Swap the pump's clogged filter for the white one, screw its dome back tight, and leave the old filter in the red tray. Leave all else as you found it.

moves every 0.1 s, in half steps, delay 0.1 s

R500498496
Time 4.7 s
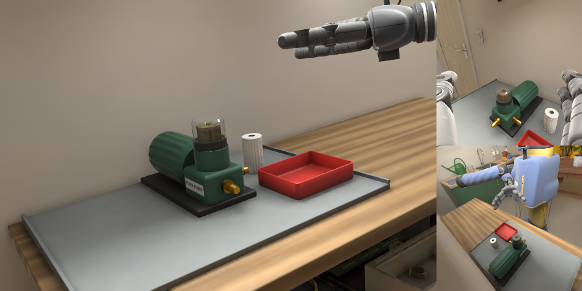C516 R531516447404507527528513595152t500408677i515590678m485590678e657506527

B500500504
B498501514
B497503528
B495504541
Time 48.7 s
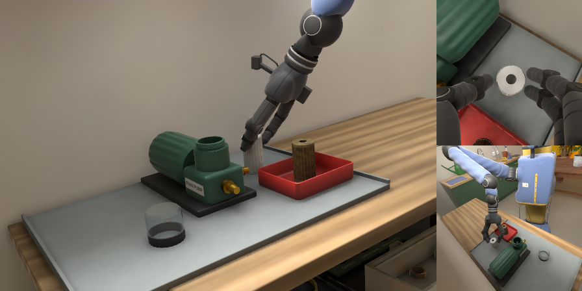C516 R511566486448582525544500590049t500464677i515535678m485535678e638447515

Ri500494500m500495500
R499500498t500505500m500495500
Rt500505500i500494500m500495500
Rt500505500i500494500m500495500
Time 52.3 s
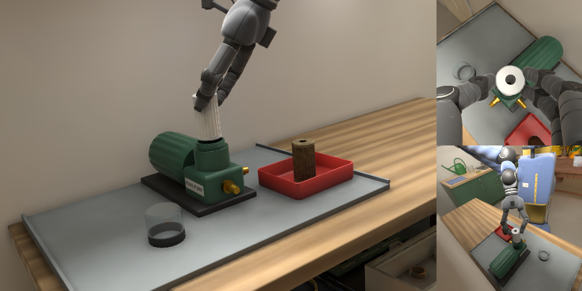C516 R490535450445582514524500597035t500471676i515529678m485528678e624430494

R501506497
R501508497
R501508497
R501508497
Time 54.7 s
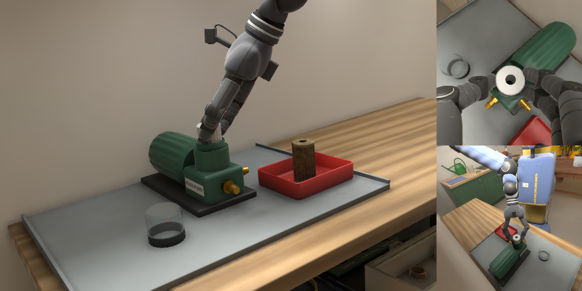C516 R491549451446583514524499597035t500471676i515529678m485528678e619436496

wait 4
R500498496i500490497
Rt500506499i500495499m500496499
R500496496t500499500i500500501m500499500
Rt500498500i500502500m500501500
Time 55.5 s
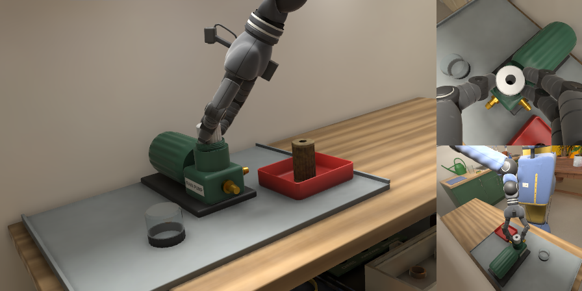C516 R490549450446583514524499597036t500470677i515529678m485529678e619436496

R501496497t500497500i500503500m500503500
R509486495t500497500i500504500m500504500
R516474492t500492500i500508500m500509500
R523458484501496497500t500484500i500515500m500516500
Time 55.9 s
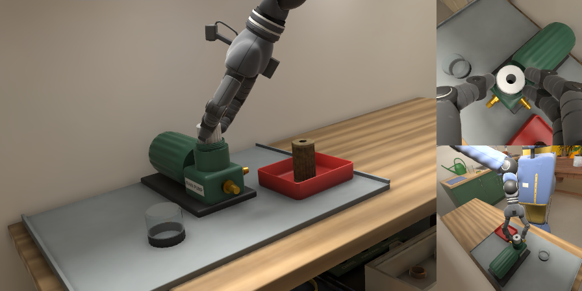C516 R491547450446583514524499597043t500467677i515533679m485532678e620435495

R519452474500492493500t500483500i500517499m500517500
R494470464503484486500
R466498453503478479500e451496462
R451512448501476476500i500502500e431502453
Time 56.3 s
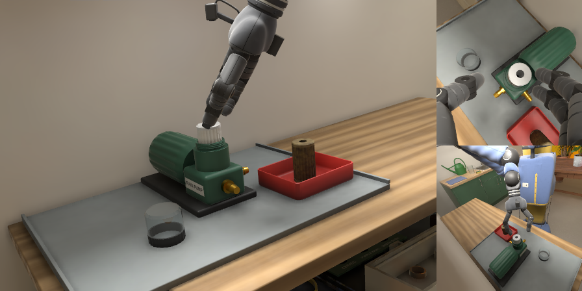C516 R493540444451586510515497599077t500449677i515550678m485549678e622431493

R451514448501476476500
R453514447502474477500
R452516450501474478500
R447522445498474478500m500491501
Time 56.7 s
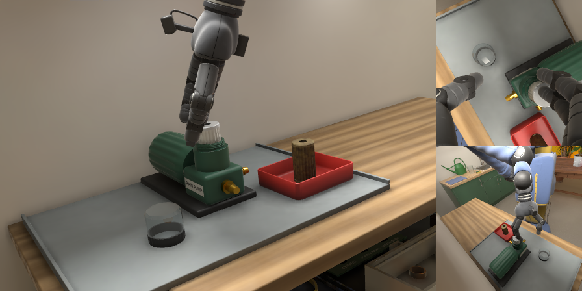C516 R483542433466594505496493600083t500449677i515551678m485558677e607431480

R448528450498474478500
R456524455501474478500m500498500
R465526458501474478500
R473538467502478480500
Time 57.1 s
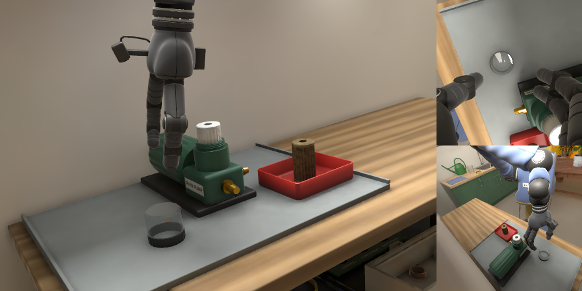C516 R472549423483599500475496597079t500448677i515551678m485550678e590435465

R478550476503480482500
R487552487502484485500
R496548493501486490500
R501536497500490493500
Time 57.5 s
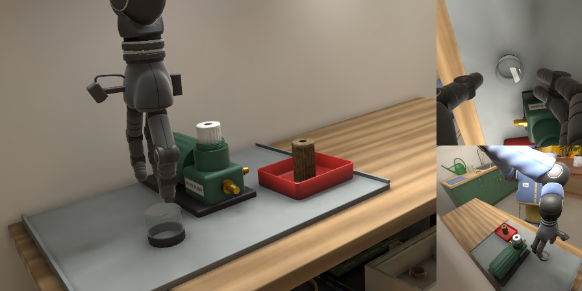C516 R469560419497600500461499592079t500448677i515551678m485550678e577441452

R502522499501494494500
R501510497
hold
hold
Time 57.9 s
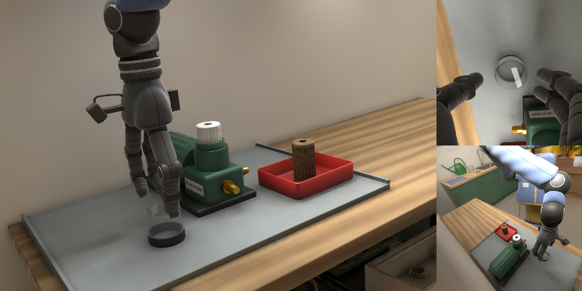C516 R469564419500600500457500590079t500448677i515551678m485550678e573444450

hold
hold
R503498501
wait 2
R502498499
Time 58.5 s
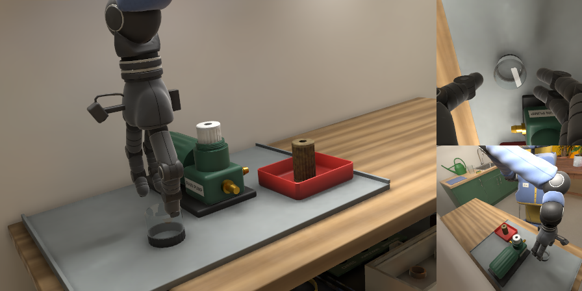C516 R469564419500600500457500590079t500448677i515551678m485550678e574444450

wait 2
R501510497t500505500i500495500m500495500
R501522497
R501532497t500505500i500495500m500495500
R501534497t500501500i500499500m500499500
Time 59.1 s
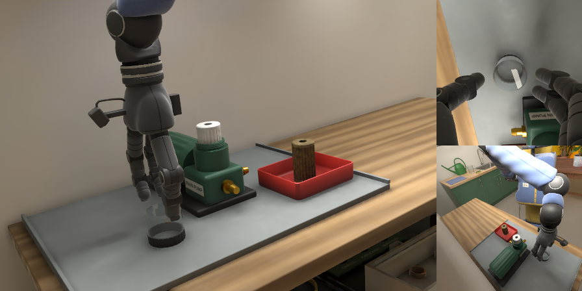C516 R469567419500600500457500590073t500452677i515547678m485547678e573445451

R502534499t500506499i500496499m500496499
R502534499t500503500i500498500m500498500
R502528499t500507499i500494500m500494500
R499520498t500499500i500500501m500500501
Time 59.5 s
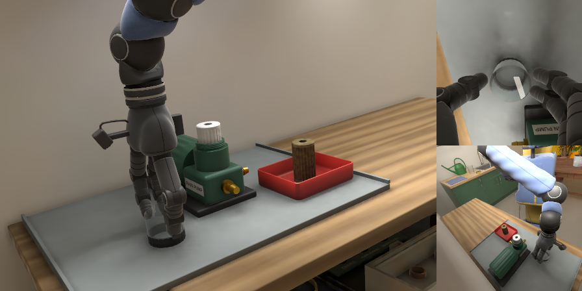C516 R469575419500600500457500590065t500456676i515544678m485543678e570449452

R499508498m500501500
Ri500502500
hold
hold
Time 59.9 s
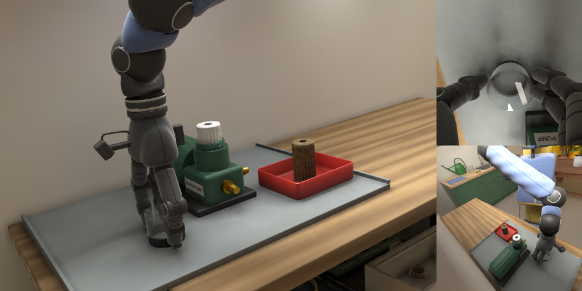C516 R469578419500600500457500590065t500456676i515544678m485543678e569451453

R502498499t500504500i500496500m500496500
R502500499t500505500i500495500m500495500
Ri500495500m500495500
Rt500505500i500495500m500495500
Rt500505500i500495500m500495500
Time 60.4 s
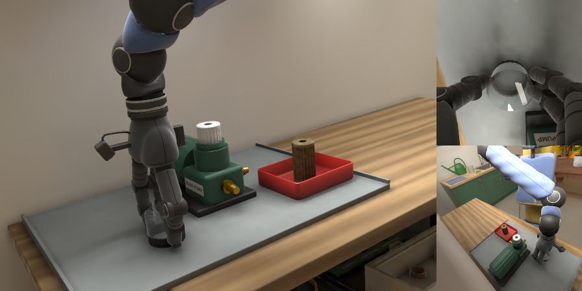C516 R469578419500600500457500590056t500460676i515539678m485539678e569451453

R501496497i500495500m500495500
R501484497t500505499i500496499m500496499
R502466499t500517495i500487497m500487497
R502444499t500529490i500478494m500479494
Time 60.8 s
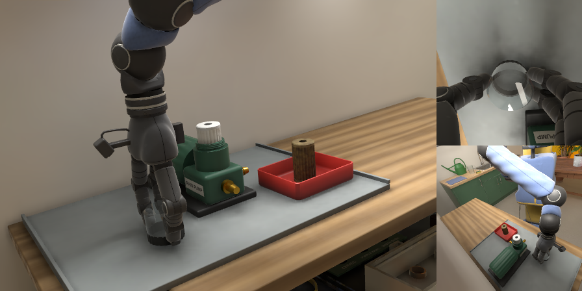C516 R469576419500600500457500590052t500462677i515537678m485536678e570450453

R502428499t500532489i500475493m500476493
R501414497t500532489i500474493m500475493
R501404497
R506402501
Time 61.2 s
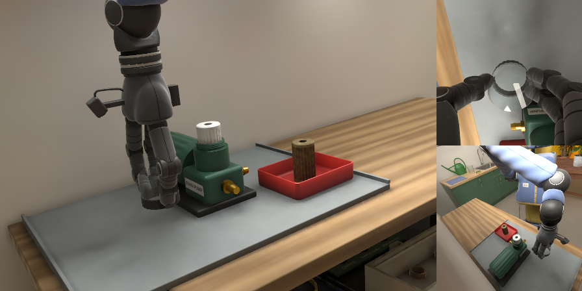C516 R469560419499600500457500590049t500464676i515536678m485536678e574442450

R511406510501502497500
R523420533501506497500
R536440555500510500500
R547466572500512500500
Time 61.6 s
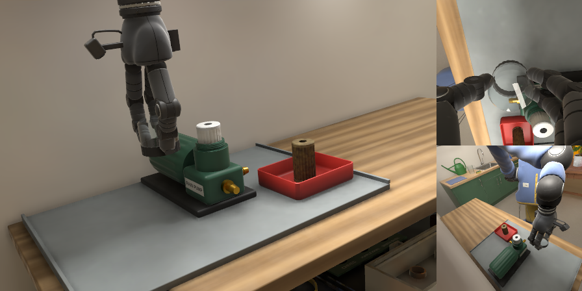C516 R472541425500600500460500592049t500465676i515536678m485536678e582432447

R551486579500514500500
R549496576499514498500
R544496567501512497500
R535496553502510499500
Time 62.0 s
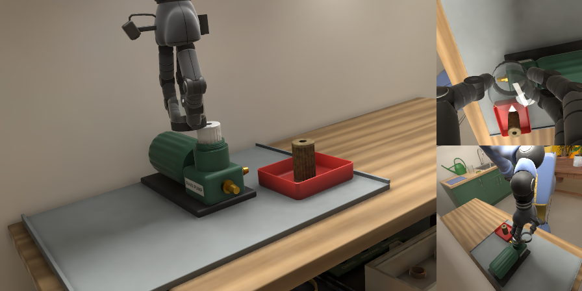C516 R483539442500600499470501595049t500465676i515536678m485536678e593428460

R530496540502508499500
R522500531502506499500
R514502519500504500500
hold
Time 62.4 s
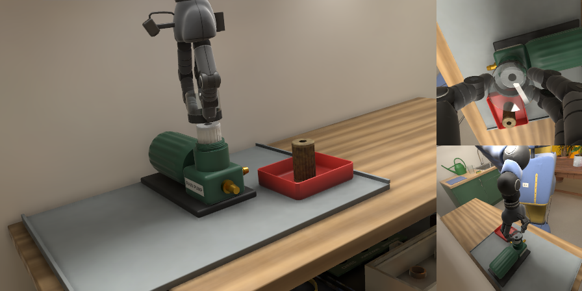C516 R489539451500600500475500597049t500465676i515536678m485536678e599427467

R502498499502500499500
hold
hold
hold
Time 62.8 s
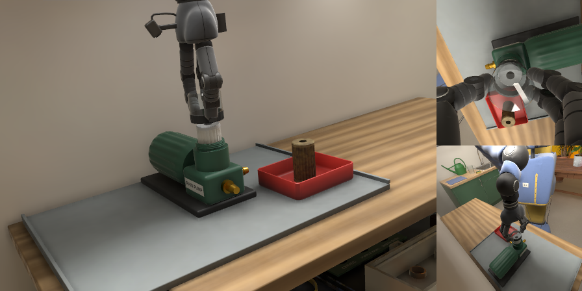C516 R489539451500600500475500597049t500465676i515536678m485536678e599427467

R501512497
R501526497
R501532497
R501530497
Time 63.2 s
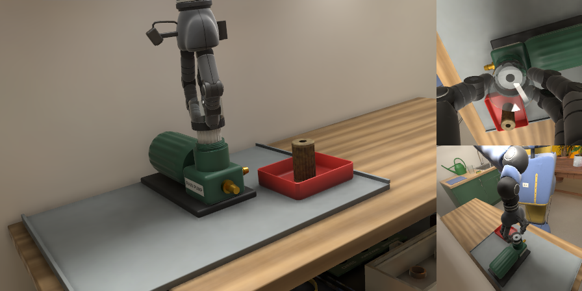C516 R489543451500600500475500597049t500465676i515536678m485536678e599429468

R501526497
R501518497
R501512497
R501510497
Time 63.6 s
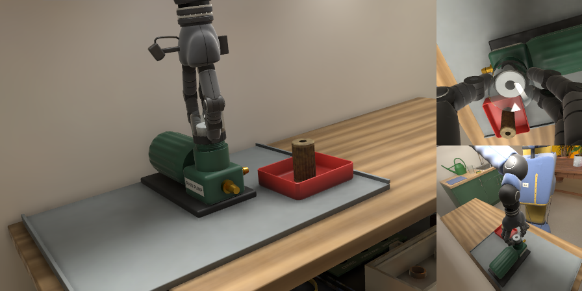C516 R489549451500600500475500597049t500465676i515536678m485536678e597431470

R501506497
hold
hold
R501500497500516500500
